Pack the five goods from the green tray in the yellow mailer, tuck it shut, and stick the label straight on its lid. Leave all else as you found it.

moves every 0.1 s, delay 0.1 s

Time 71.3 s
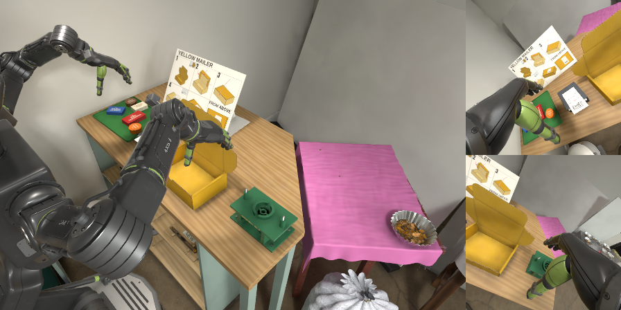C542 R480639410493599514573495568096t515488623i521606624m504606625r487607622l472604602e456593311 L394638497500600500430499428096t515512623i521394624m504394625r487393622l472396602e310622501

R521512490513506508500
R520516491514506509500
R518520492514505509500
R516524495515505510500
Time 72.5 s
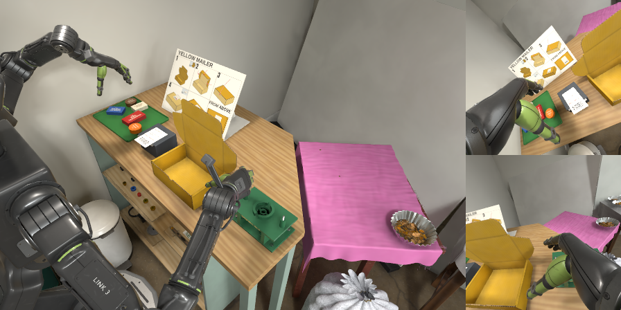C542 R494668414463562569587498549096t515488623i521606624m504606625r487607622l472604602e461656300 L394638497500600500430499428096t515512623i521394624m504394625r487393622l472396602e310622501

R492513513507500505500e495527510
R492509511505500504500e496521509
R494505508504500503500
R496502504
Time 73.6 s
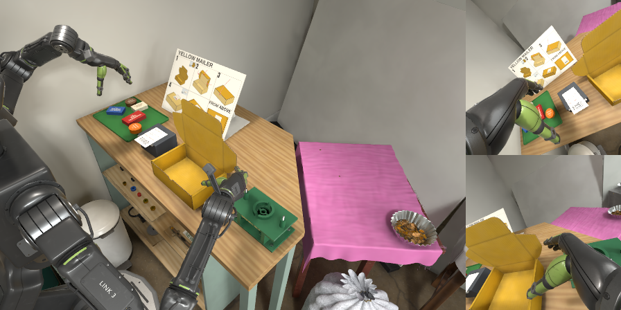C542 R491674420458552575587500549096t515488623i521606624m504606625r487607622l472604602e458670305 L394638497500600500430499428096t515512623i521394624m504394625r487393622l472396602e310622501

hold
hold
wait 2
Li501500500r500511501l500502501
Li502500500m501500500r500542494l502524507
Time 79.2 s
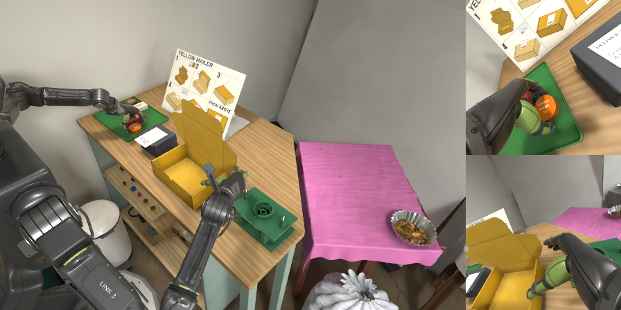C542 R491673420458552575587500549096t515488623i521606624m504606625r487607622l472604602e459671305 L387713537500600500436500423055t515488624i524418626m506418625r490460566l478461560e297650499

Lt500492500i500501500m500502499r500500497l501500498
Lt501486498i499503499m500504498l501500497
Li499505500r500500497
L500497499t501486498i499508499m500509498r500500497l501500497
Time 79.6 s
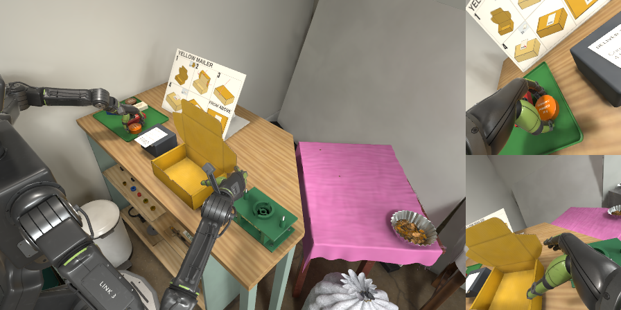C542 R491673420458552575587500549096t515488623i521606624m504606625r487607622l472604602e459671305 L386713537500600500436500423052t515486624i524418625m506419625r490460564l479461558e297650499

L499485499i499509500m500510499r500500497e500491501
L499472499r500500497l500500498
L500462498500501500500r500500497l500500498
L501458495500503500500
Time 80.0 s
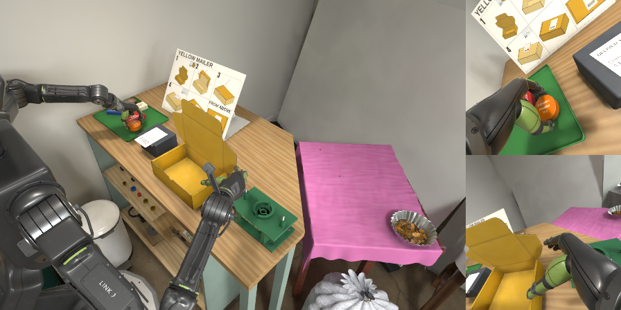C542 R491673420458552575587500549096t515488623i521606624m504606625r487607622l472604602e459670305 L387707537500600500436501423051t515486624i523419626m506420625r490460561l479461555e296647499

L506457486500505500500t500485498i500507499m500508498r500499498l500499498
L512463475500506500500
L519476464500508501500
L524488456500509500500r500499499l500499499
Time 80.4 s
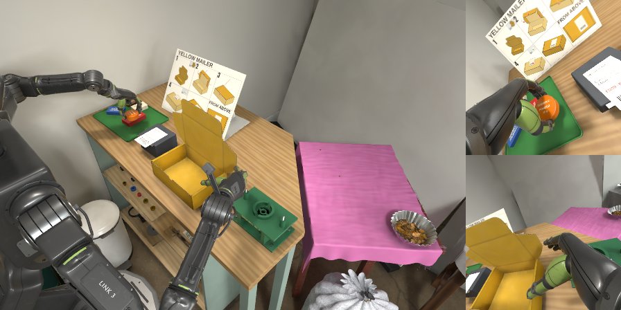C542 R491673420458552575587500549096t515488623i521606624m504606625r487607622l472604602e459670305 L390690531501600501431501428051t515486624i524419625m506420625r490460558l479460552e296642499

L525495453500509500500e517500505
L525498453500509500500e521498506
L526499453499509500500t501485498r499499499l500499499e525499506
L526500453499509500500
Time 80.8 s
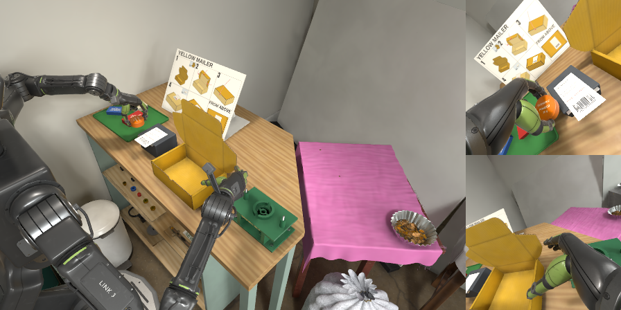C542 R491674420458552575587500549096t515488623i521606624m504606625r487607622l472604602e459671305 L401687511500600501421501438051t515486624i524419625m506420625r490459557l478459552e304642502

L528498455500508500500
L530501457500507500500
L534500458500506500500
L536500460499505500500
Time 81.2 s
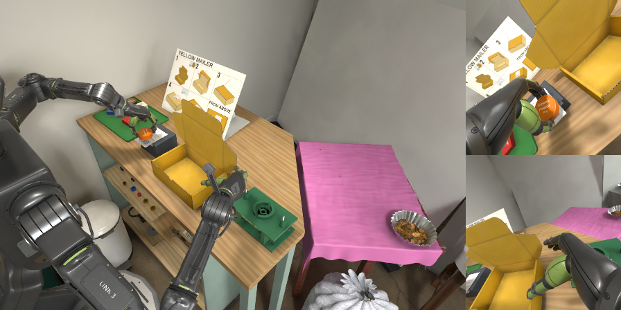C542 R491674420458552575587500549096t515488623i521606624m504606625r487607622l472604602e459670305 L414687491500600501414500448051t515486624i524419625m506420625r490458556l478458551e319643503

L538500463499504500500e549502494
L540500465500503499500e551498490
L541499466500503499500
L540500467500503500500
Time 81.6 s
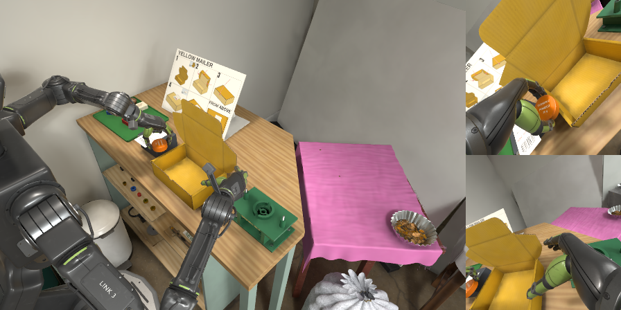C542 R491674420458552575587500549096t515488623i521606624m504606625r487607622l472604602e459670305 L432687474500600500411500454051t515486624i524419625m506420625r490458556l478458551e341644501

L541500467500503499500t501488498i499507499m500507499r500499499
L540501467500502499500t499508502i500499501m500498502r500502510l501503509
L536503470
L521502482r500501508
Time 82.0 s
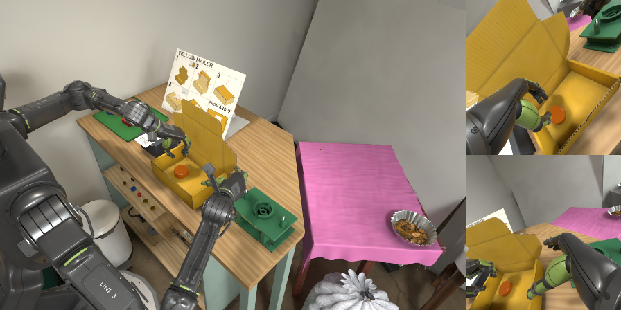C542 R491674420458552575587500549096t515488623i521606624m504606625r487607622l472604602e459670305 L450688460500600500409500458030t516472623i523427625m506428624r490459558l478459553e363645492

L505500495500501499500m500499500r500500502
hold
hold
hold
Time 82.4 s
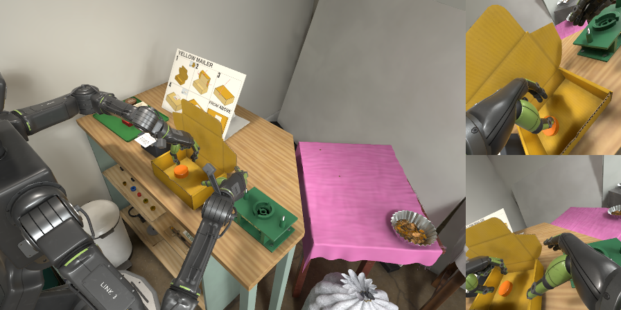C542 R491674420458552575587500549096t515488623i521606624m504606625r487607622l472604602e459670305 L456689455500600500409500459041t515481625i524425626m506425625r490460566l479461560e368646488

hold
L483496509500495500500t500508500i500493500m500493500
L465493520500490500500t500517500i500484500m500484500
R497498501 L458495529500488500500
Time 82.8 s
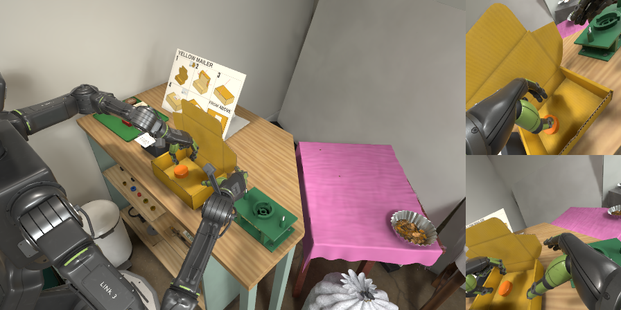C542 R491674420458551575587500549096t515488623i521606624m504606625r487607622l472604602e459670305 L454688456500600500410500456045t515483625i524423626m506423625r490460566l479461560e366646490

L457498534500487500500e463498520
L457499537500486500500
L458498537500486500500m500499500
L458499537500485501500
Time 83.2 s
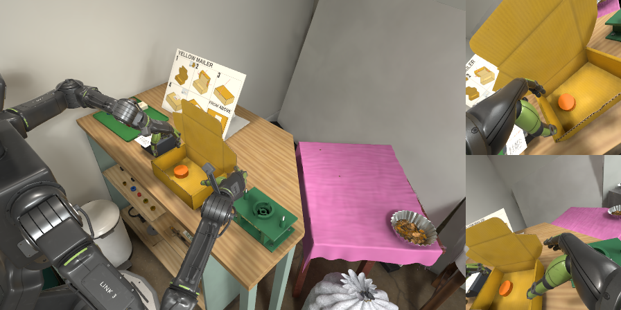C542 R491674420458552575587500549096t515488623i521606624m504606625r487607622l472604602e459671305 L435687471501600500421501439074t515498625i524409626m506409625r490460566l479461560e350646498

L459499538500483501500e462496510
L461499540500481501500
L464499541500479500500
L468499540500477500500
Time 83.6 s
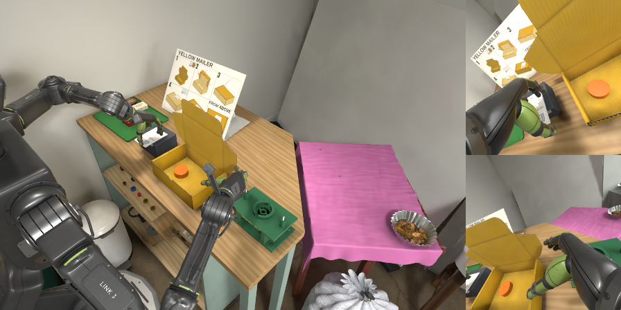C542 R491673420458552575587500549096t515488623i521606624m504606625r487607622l472604602e459671305 L418687488500600500439500421074t515498625i524409626m506409625r490460566l479461560e332645503

L473499539500476501500
L478499537500476501500
L480499536500476500500e494498500
L482499534501476500500e498497500
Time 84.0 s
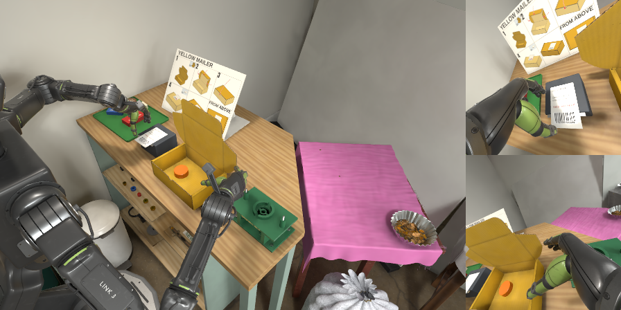C542 R491673420458552575587500549096t515488623i521606624m504606625r487607622l472604602e459671305 L406687505500600499471499404074t515498625i524409626m506409625r490460566l479461560e324645503

L483499534501476500500e501498500
L483500534500476500500e501500500
L482499534500476500500e502499500
L483499534500476500500e505499500
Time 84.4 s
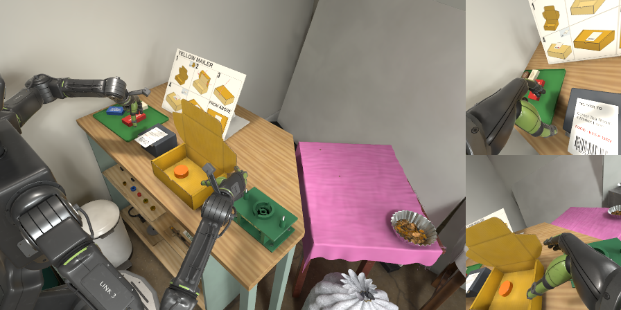C542 R491674420458552575587500549096t515488623i521606624m504606625r487607622l472604602e459670305 L398687521500600500508500400074t515498625i524409626m506409625r490460566l479461560e322645503

L483499534500476500500e507499500
L483500534501476500500
L482502535501476500500
L481507537500477501500
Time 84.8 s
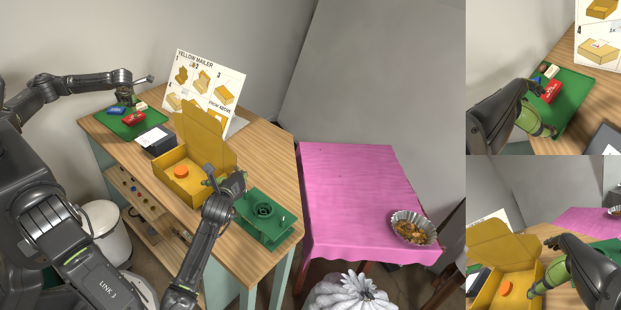C542 R491673420458552575587500549096t515488623i521606624m504606625r487607622l472604602e459670305 L391687536500600500544500410074t515498625i524409626m506409625r490460566l479461560e324644503

L481510538500479501500
L483512535501482500500
L486512529501486500500
L491507517501492500500
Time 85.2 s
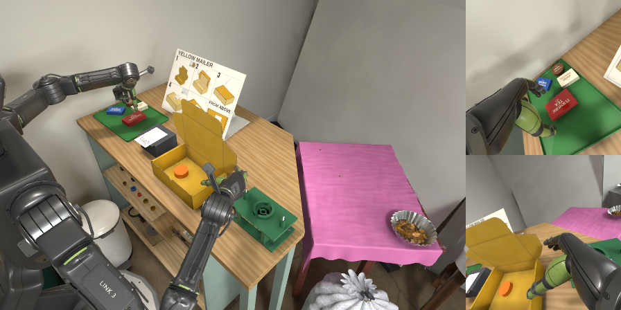C542 R491674420458552575587500549096t515488623i521606624m504606625r487607622l472604602e459670305 L383692552500600499570500429074t515498625i524409626m506409625r490460566l479461560e330646503

L496502507501497500500
hold
hold
hold
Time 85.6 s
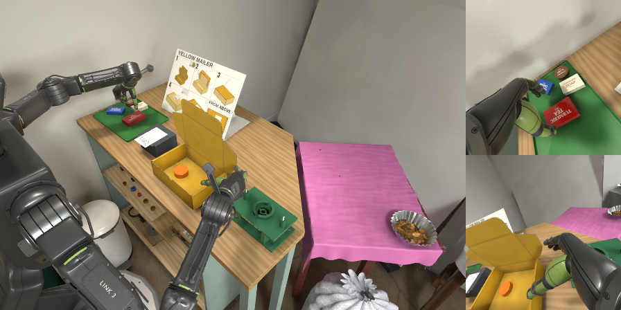C542 R491673420458552575587500549096t515488623i521606624m504606625r487607622l472604602e459670305 L380694557499600500576500435074t515498625i524409626m506409625r490460566l479461560e332647503

hold
L500511499
L501524499e502508498
L501528499
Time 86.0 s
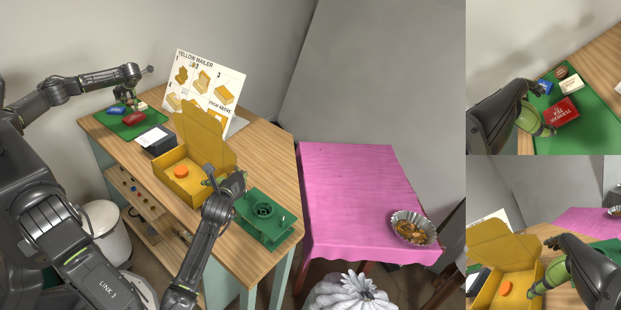C542 R491673420458552575587500549096t515488623i521606624m504606625r487607622l472604602e459670305 L381696557499600500576500435074t515498625i524409626m506409625r490460566l479461560e332647502

L501525499
L500521499500499499500
L499517499
L499515499500500500500
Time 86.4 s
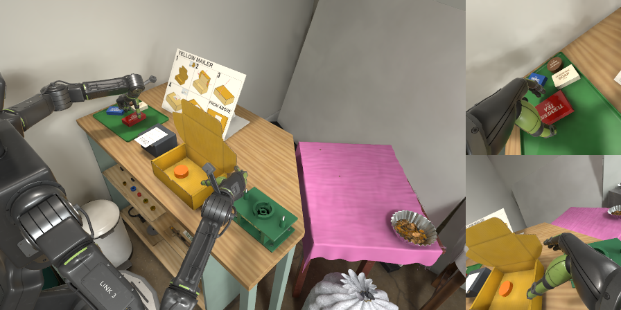C542 R491674420458552575587500549096t515488623i521606624m504606625r487607622l472604602e459670305 L381708557500600500576500435074t515498625i524409626m506409625r490460566l479461560e334652501

L499513500
L499508500
hold
hold
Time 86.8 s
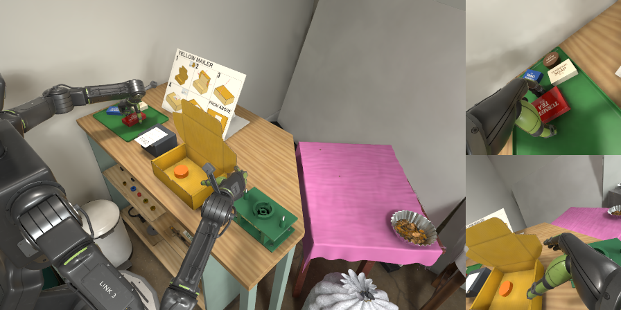C542 R491674420458552575587500549096t515488623i521606624m504606625r487607622l472604602e459670305 L381713557500600500576500435074t515498625i524409626m506409625r490460566l479461560e335655501

L499499500
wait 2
L499499499t500495500i500504500m500506500
Lt500489500i500510500m500512500
Li500511500m500512500
Lt500490500i500511500m500511500
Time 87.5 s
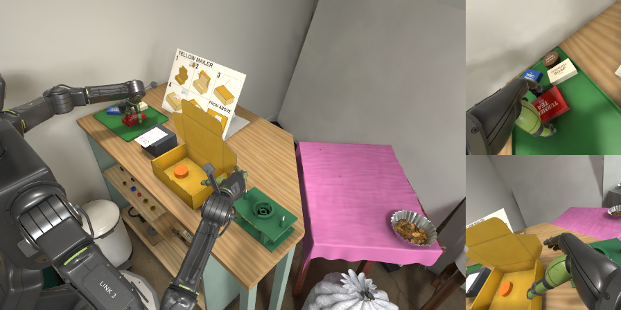C542 R491674420458552575587500549096t515488623i521606624m504606625r487607622l472604602e459670305 L381714557500600500576500435064t515493625i524414626m506415626r490460566l479461560e335655501

Lt500491500i500504500m500505500
Lt500501500i500501500m500501500
Lt501496499i500502499m500503498r500500499l500500499
Lt501490499i500505499m500506498r500500497l500500497
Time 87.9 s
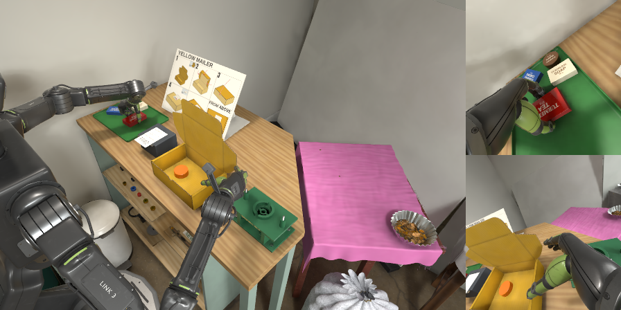C542 R491673420458552575587500549096t515488623i521606624m504606625r487607622l472604602e459670305 L381714557500600500576500435054t515490625i524421626m506421626r490460566l479461560e335655501

L499497500t501485498i499506499m500507498l501500497
L499486500r500500497l501499497
L499472499500501500500t500484498i499508499m500509498r500500497l501499497
L499463498500504500500
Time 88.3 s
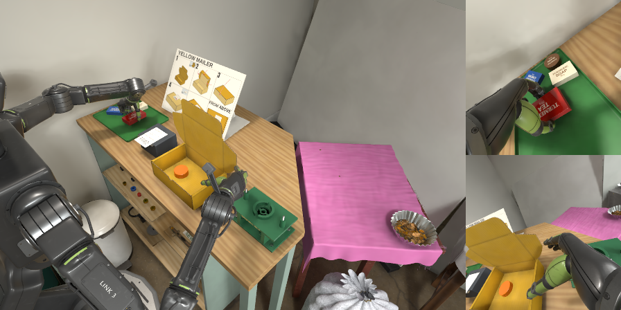C542 R491674420458552575587500549096t515488623i521606624m504606625r487607622l472604602e459670305 L381710557500600500576500435051t515488624i523422625m506422625r490460562l479460556e334654501

L501458496500508500500r500500497l500500498e490479505
L505458487500514500500t501485499l500500498
L509462477500519500500r500499497l500500498
L514474467500522500500
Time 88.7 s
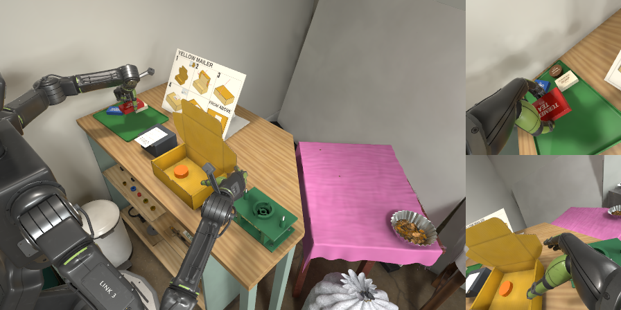C542 R491673420458552575587500549096t515488623i521606624m504606625r487607622l472604602e459670305 L383692553500600500564500423051t515488624i523422625m506422625r490460559l479460553e329646503

L518487461500522500500m500508499l500499498
L520495457499523500500
L521499455499523500500r500499499l500499499e496500500
L521500455500523500500e499500500
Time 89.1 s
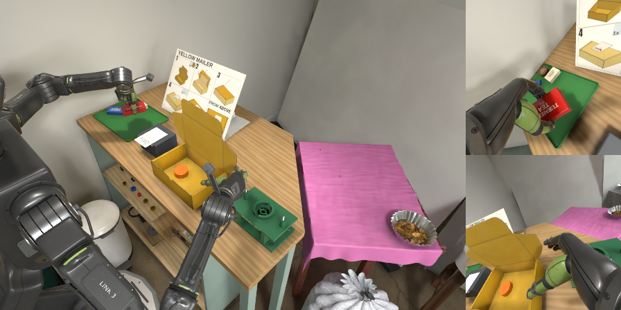C542 R491674420458552575587500549096t515488623i521606624m504606625r487607622l472604602e459670305 L392687536500600500534500406051t515488625i523422625m507423625r490459557l478459551e323645503

L521499455500523500500e502500500
L521499454499523500500r500499499l500499500e505501500
L521499455499523500500e507500500
L522500454499524500500
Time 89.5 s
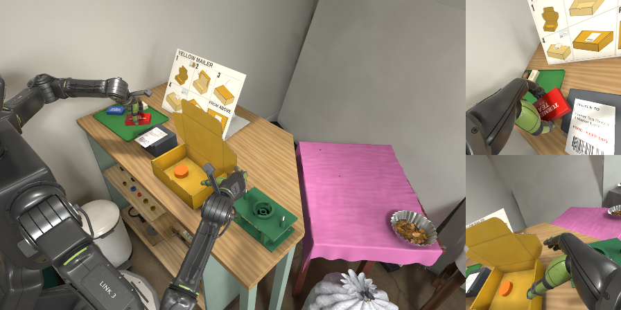C542 R491674420458552575587500549096t515488623i521606624m504606625r487607622l472604602e459670305 L402687516500600501499500400051t515488625i523422625m507423626r490458556l478458551e324644503

L523499455499523500500
L525499456500521500500
L528499456500520499500
L531500458499518499500e529500495
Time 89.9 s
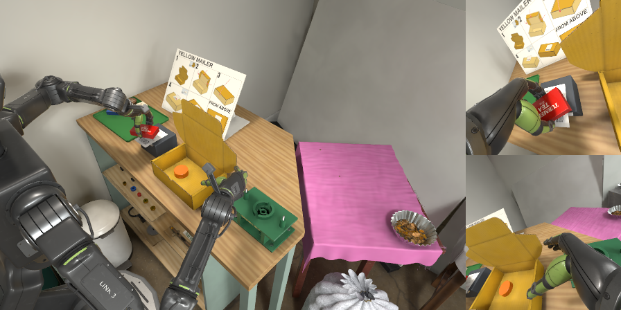C542 R491674420458552575587500549096t515488623i521606624m504606625r487607622l472604602e459670305 L413687496499600501465500406051t515488625i523422625m507423626r490458556l478458551e332645503

L533500461499516500500e535497492
L536500463500514500500
L538500465500512499500
L539500467499511499500
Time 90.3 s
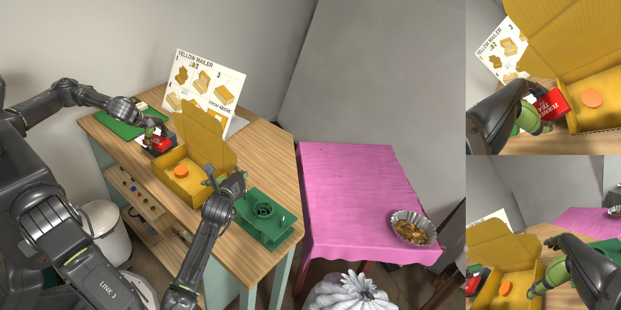C542 R491674420458552575587500549096t515488623i521606624m504606625r487607622l472604602e459670305 L429688478499600500444500417051t515488625i523422625m507423626r490458556l478458551e347645499

L539500467500510500500
L540500467500510500500e539498478
L539501468500509499500e534497478
L536503470500507499500e532500476
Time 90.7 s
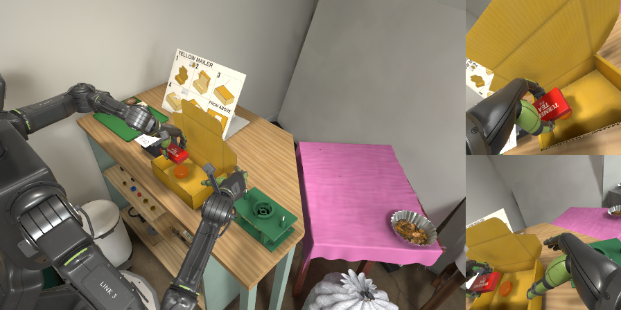C542 R491673420458552575587500549096t515488623i521606624m504606625r487607622l472604602e459670305 L447688464499600500432499427051t515488625i523422625m507423626r490458556l478458551e364646491

L533505472500505499500e531501474
L527507477
L522507482
L512504489
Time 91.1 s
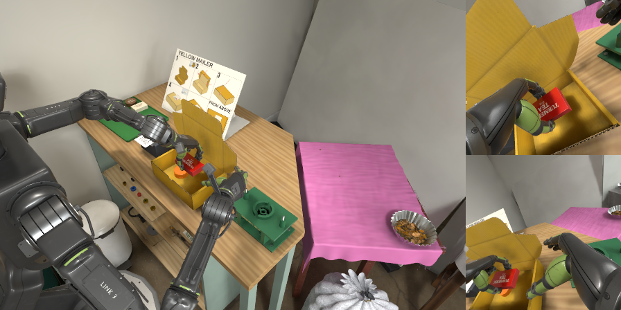C542 R491674420458552575587500549096t515488623i521606624m504606625r487607622l472604602e459670305 L462691452499600500428500431051t515488625i523422625m507423626r490458556l478458551e378646480

L504501495
hold
hold
hold
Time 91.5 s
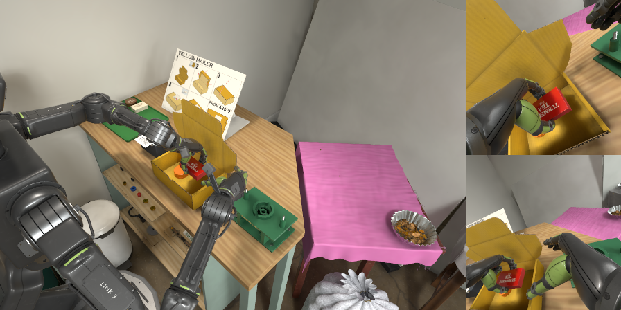C542 R491674420458552575587500549096t515488623i521606624m504606625r487607622l472604602e459670305 L464692450500600500428500431051t515488625i523422625m507423626r490458556l478458551e381647477

hold
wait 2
L498498501
hold
hold
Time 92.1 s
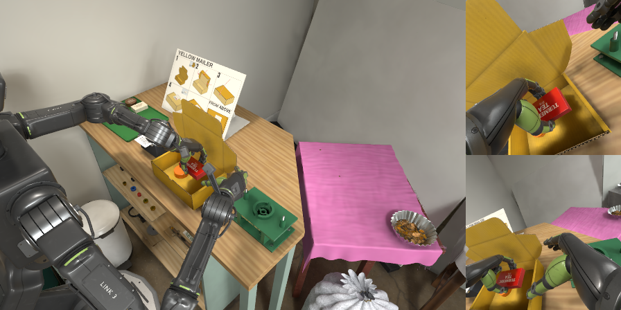C542 R491674420458552575587500549096t515488623i521606624m504606625r487607622l472604602e459670305 L464692450500600500428500431051t515488625i523422625m507423626r490458556l478458551e381647477

hold
L498512500
L498526500
L498532500499500500500
L498531500
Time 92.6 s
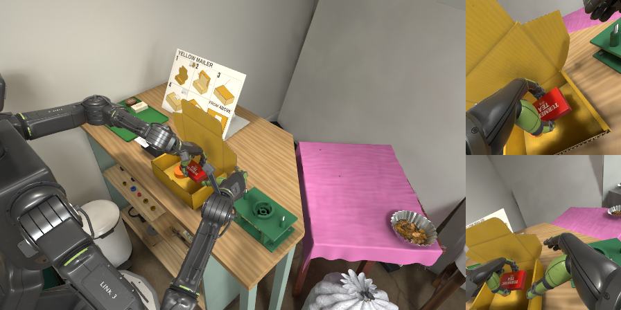C542 R491674420458552575587500549096t515488623i521606624m504606625r487607622l472604602e459670305 L464698450500600500428500431051t515488625i523422625m507423626r490458556l478458551e380650477

L498527500e499512497
L498523500
L499516499
L498512499t500485498i500507500m499508498r499499500
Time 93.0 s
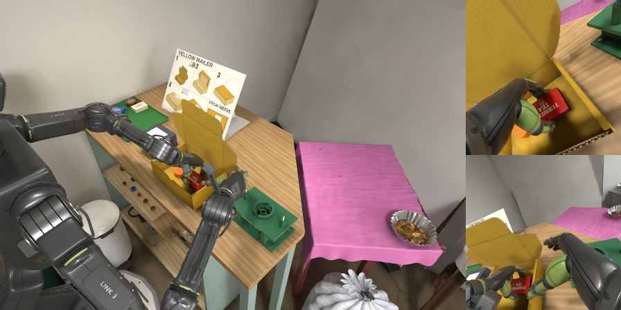C542 R491674420458552575587500549096t515488623i521606624m504606625r487607622l472604602e459670305 L464711450500600499428500431051t515488625i523422625m507423626r490458556l478458551e380656476

L499506500
L499502501
hold
hold
